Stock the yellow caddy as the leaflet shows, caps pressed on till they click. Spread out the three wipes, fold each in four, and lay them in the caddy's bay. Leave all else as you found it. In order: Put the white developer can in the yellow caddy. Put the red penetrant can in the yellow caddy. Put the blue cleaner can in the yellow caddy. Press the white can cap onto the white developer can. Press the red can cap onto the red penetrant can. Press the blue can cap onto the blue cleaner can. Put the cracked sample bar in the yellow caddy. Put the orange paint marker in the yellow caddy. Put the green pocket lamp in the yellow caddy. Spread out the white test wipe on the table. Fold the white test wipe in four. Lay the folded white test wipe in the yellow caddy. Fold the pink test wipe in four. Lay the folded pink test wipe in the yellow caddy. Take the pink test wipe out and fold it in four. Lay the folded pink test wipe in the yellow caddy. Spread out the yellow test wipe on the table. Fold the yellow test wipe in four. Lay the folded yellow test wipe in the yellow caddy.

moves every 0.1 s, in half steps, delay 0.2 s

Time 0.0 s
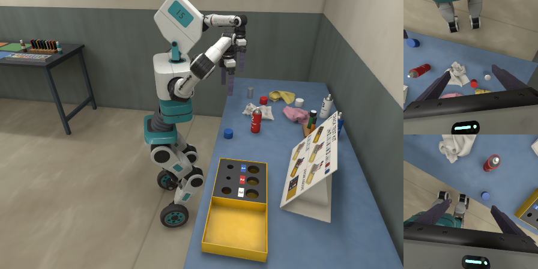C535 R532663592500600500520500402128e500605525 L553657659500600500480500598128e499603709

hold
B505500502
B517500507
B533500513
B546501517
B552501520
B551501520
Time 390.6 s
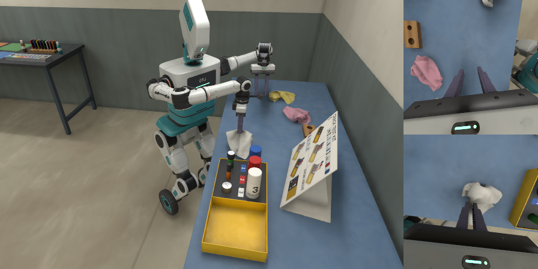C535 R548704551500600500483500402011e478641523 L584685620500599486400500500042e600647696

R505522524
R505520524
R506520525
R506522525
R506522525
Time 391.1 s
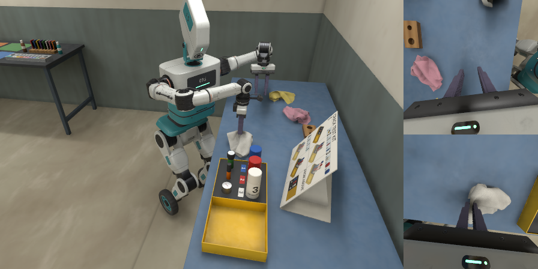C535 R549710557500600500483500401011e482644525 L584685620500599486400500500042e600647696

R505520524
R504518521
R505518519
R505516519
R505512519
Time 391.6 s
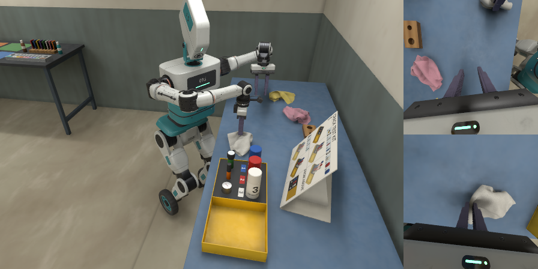C535 R551715563500600500483500402011e484646526 L584685620500599486400500500042e600647696

R503512518
R503512518e509498508
R505512519
R506510517
R504510514
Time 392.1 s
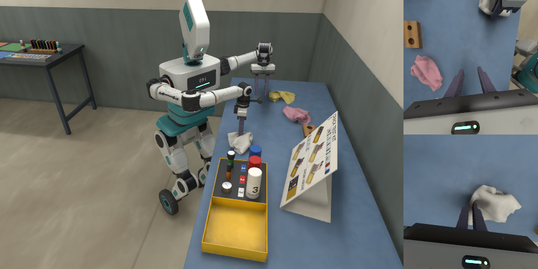C535 R552718568500600500483500402011e487647529 L584685619500599486400500500042e600647696

R502508513
R501506510
R501504505
hold
hold
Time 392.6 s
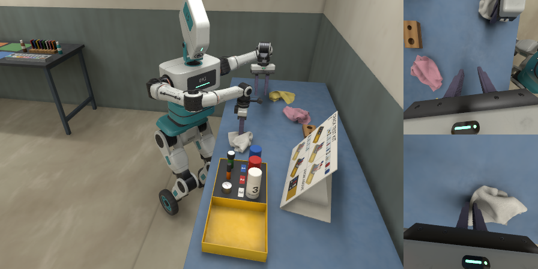C535 R553721572500600500483500402011e490648531 L584685620500599486400500500042e600647696

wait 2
R500502500
R500504500
R500506500
R500508500
R500506500
R500504500
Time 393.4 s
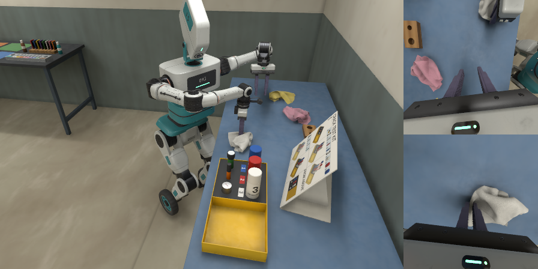C535 R553722572500600500483500402011e490649531 L584685620500599486400500500042e600647696

hold
hold
hold
R500500500500500500535
hold
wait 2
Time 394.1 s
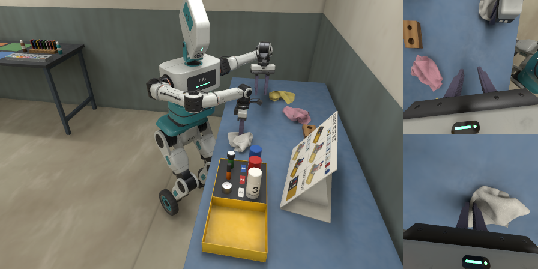C535 R553722572500600500483500402011e490649531 L584685620500599486400500500042e600647696

hold
hold
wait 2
R500496500 L499502495500496500500
R500490500 L499504490502490501500
R500482500 L498508483503482502500
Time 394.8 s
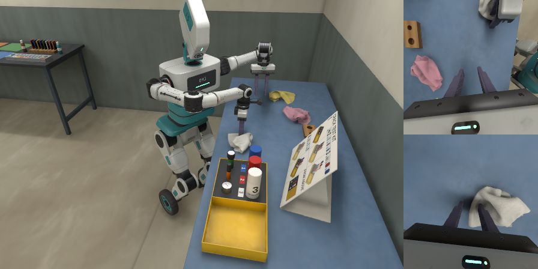C535 R553722572500600500483500402046e490649531 L584685619500599486400500499042e600646696

R500476500 L496512475505476503500e509484473
R500472500 L497514470505472503500e508480466
R498470499 L498514468505470503500e510484464
R496472500499500497500 L496514467505468503500e510486459
R488478500 L496516467505466503503e508486458
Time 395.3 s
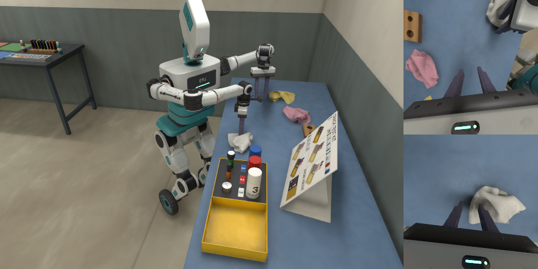C535 R553716572500600500483500401046e489646531 L583688613500600490402498479042e602642688

R478486501499500495500 L496514467504468505500
R471494502498500492500 L496514467504468505500
R465500500499500490500 L496514467505468503500
R463502499499500490500 L496516467507470504500
R468500500499500490500 L496514467505470503500
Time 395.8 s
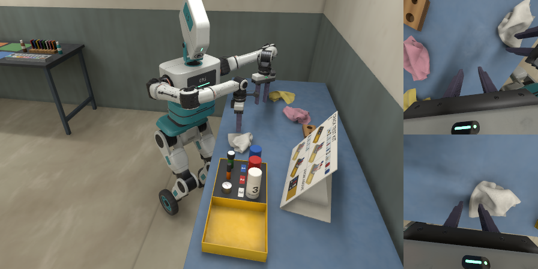C535 R547712572506600499483500401046e483643526 L582692604498600496414496449045e604639676

R471500502500500493500 L496514467505468503500
R481500501500500496500 L496514467505468503500
R490502501499500497500 L496514467505470503500
L496514467505470503500
R498500499 L493516468504470505500e497492466
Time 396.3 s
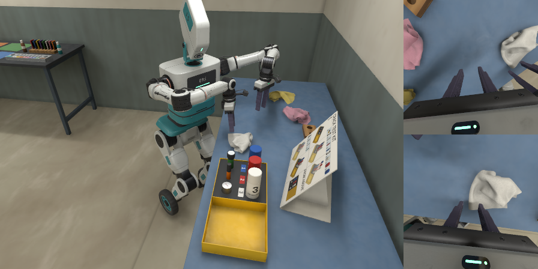C535 R540712572514599498483500402046e476642522 L581696595495600501433498426045e605638665

L491516467504470505500
L490514466503472502500
L486518464503476502500
L481520461501480503500
L474522462501484503500
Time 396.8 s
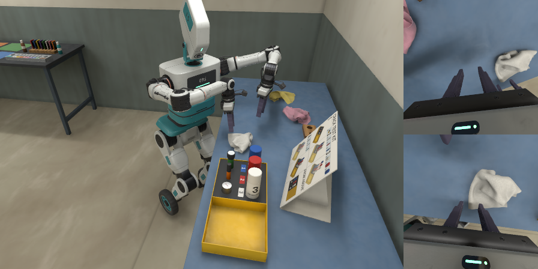C535 R540712572514599497483500402046e476642522 L579700586491600504456500410045e604637654

L471522462501486503500
L470524460499486502500
L470524460499486502500
L472524461500486500500
L472522461499486502500
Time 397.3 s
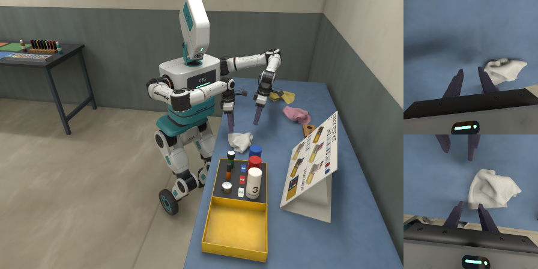C535 R540712572514599497483500402046e476642522 L572706575488599504471500404045e602638643

L475520464499488502500
L479516469499490502500
L486512480500494500500
L493506489500496500500
L497502494
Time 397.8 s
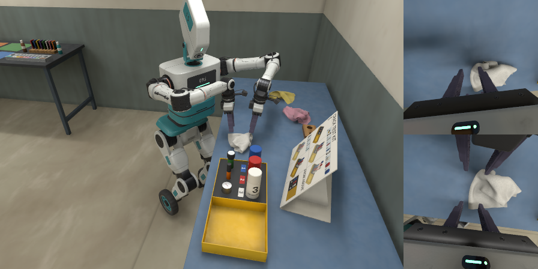C535 R540712572514599497483500402046e476642522 L565712566487599503482500402045e599640634

hold
hold
hold
R500502500501498498500 L498502499499506502500
R500504500499498497496 L498504496501514503497
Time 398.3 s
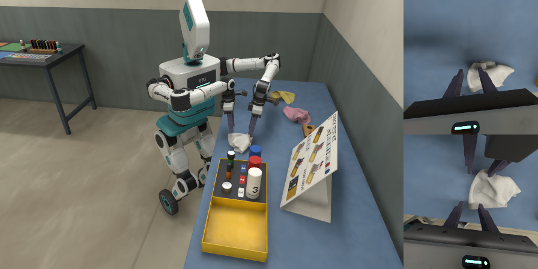C535 R540712572514599497483500402046e476642522 L564712564487599503483500401045e599640633

R498506499499498497500 L498506496502520504500
R497508498500496496494 L497508494502526504495
R497510498500496496500 L497510494502528504500
R499510497499496495495 L495510493501530505500
R498508499 L497508494500528504500
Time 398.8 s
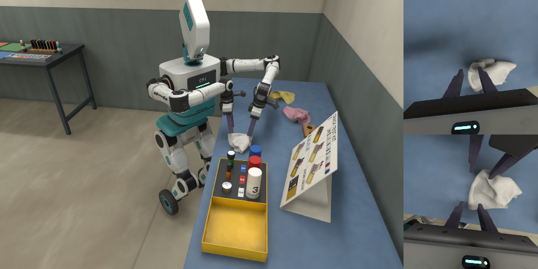C535 R539714571517598498486500401040e474644520 L563714563484598507463501407040e598643629

R498508499500498496500 L497508494501526503500
R498506499500498496500 L499506495501520503500
L498504496501512503500
L498502499500506500497
R500500500 L500500500
